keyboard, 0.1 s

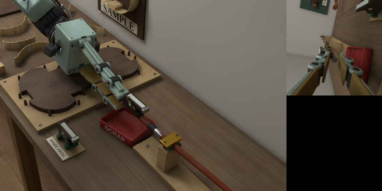R -34 580 694, 61 18 -77, -17 98 9, 24. Camera 657, 3 64 77, 100 -5 0

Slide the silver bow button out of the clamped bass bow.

> i5 e1 l7
